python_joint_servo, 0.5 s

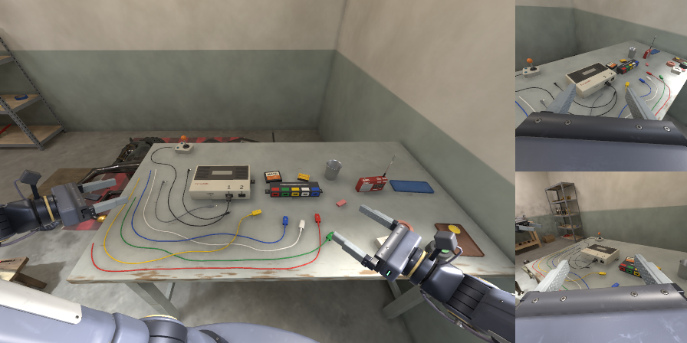R joints 24 -5 -7 141 84 68 34, 363 -160 286, 64 77 -7, 77 -64 -1, 110. L joints 105 10 42 100 57 81 57, 365 463 283, 79 -54 -29, -57 -82 1, 83. Torso joints 480. Camera 53 15 701, 73 12 -67, 17 -99 0
right.servo_j([0.422, -0.082, -0.119, 2.459, 1.462, 1.188, 0.598])
right.gripper.move(0.110)
left.servo_j([1.824, 0.176, 0.730, 1.738, 0.990, 1.415, 1.002])
left.gripper.move(0.083)
torso.move(0.480)

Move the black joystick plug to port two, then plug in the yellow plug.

left.servo_j([1.708, -0.042, 0.778, 1.985, 1.003, 0.972, 1.182])
left.gripper.move(0.069)
